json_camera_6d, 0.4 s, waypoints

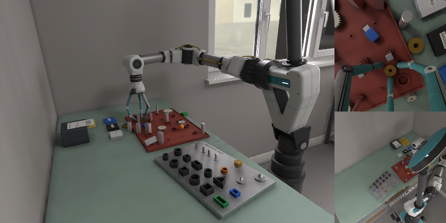R -146 36 1200, 6 94 34, -83 -15 54, 39, tips 0 -26 199, 22 13 199, -22 13 200. Base. Camera 1301, -5 -94 -34
{"arm": {"position": [-0.146, 0.036, 1.200], "rotation": [-0.557, 0.311, -0.770, -0.828, -0.146, 0.541], "gripper": 0.039, "thumb": [0.000, -0.026, 0.199], "index": [0.022, 0.013, 0.199], "middle": [-0.022, 0.013, 0.200]}, "base": [0.000, 0.000, 0.000]}

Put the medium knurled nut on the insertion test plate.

{"arm": {"position": [-0.146, 0.036, 1.200], "rotation": [-0.557, 0.310, -0.770, -0.828, -0.146, 0.541], "gripper": 0.024, "thumb": [0.000, -0.019, 0.199], "index": [0.015, 0.008, 0.199], "middle": [-0.014, 0.009, 0.200]}, "base": [0.000, 0.000, 0.000]}
